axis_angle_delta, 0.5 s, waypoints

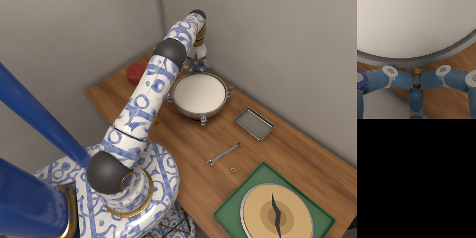R 478 474 893, -1 0 -100, -59 81 1, 9, tips 0 -12 132, 12 6 132, -11 6 132. Base. Camera 191 -252 1642, 13 54 -83, 94 -33 -7

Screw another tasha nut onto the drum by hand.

position: 0.0 0.0 -0.1; rotation: -0.01 0.00 -1.00 67.8; gripper: 0.0; thumb: 0.0 0.4 -0.2; index: -0.7 -0.3 -0.5; middle: 0.6 -0.3 -0.4
base: 0.0 0.0 0.0
